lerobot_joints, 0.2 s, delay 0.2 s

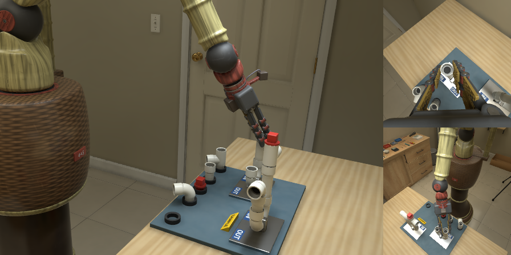R joints -8 31 25 95 89 16 65, 709 171 178, 41 33 -85, 62 -79 -1, 31. Torso joints 407. Camera 800 -898 585, -26 90 -35, 96 29 4
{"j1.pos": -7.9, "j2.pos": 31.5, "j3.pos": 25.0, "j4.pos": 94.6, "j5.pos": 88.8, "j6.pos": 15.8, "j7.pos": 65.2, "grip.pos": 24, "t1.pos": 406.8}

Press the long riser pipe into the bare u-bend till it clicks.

{"j1.pos": -8.0, "j2.pos": 30.8, "j3.pos": 25.0, "j4.pos": 95.2, "j5.pos": 88.9, "j6.pos": 15.8, "j7.pos": 65.1, "grip.pos": 0, "t1.pos": 407.4}
